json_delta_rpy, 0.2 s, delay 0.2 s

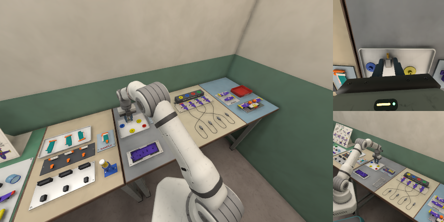R 507 494 818, -5 8 -100, 59 -80 -10, 28. Base. Camera 4 159 1442, 71 8 -70, 11 -99 0

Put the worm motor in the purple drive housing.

{"arm": {"position": {"x": 0.0, "y": 0.0, "z": 1.2}, "grip": 0.00}}
